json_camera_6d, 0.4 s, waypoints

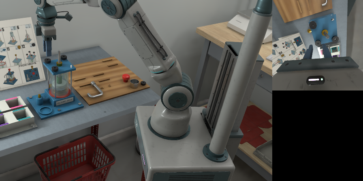R -361 -162 1378, -11 83 55, 44 54 -72, 33. Base. Camera 1750, 12 -83 -55
{"arm": {"position": [-0.361, -0.162, 1.378], "rotation": [0.893, -0.157, 0.422, 0.435, 0.539, -0.721], "gripper": 0.033}, "base": [0.000, 0.000, 0.000]}

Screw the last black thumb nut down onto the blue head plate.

{"arm": {"position": [-0.320, -0.203, 1.368], "rotation": [0.784, -0.263, 0.562, 0.609, 0.497, -0.618], "gripper": 0.033}, "base": [0.000, 0.000, 0.000]}
